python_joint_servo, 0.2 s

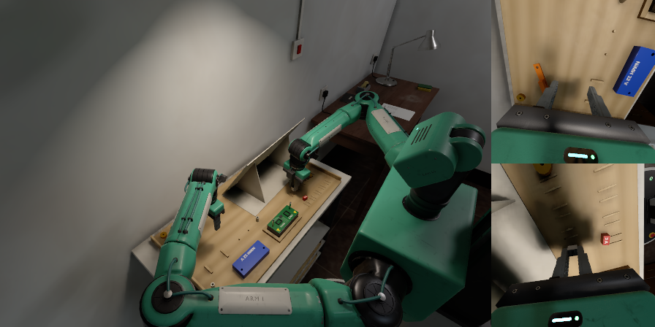R joints 102 48 -110 123 -90 76 -3, 470 -192 53, 0 1 -100, -98 21 0, 17. L joints 101 44 -99 102 97 -87 -35, 587 210 127, 0 1 -100, -100 5 0, 57. Torso joints 520. Camera 137 567 882, 47 -59 -65, -79 -62 -1
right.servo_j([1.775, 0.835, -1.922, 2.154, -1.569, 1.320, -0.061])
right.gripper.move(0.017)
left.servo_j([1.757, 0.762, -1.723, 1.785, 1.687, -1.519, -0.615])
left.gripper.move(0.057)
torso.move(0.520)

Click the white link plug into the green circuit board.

right.servo_j([1.812, 0.747, -1.861, 2.153, -1.494, 1.361, -0.001])
right.gripper.move(0.000)
